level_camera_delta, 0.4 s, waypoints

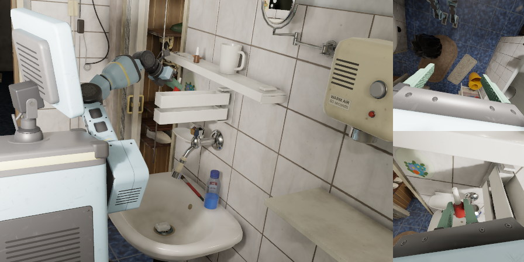R -38 418 1704, 68 57 46, 68 -27 -68, 24. L -775 370 1145, 0 100 0, -86 0 -50, 110. Camera 1800, 4 34 94, 99 -11 0

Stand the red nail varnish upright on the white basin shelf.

R554371495543509482497 L500499500500500500500
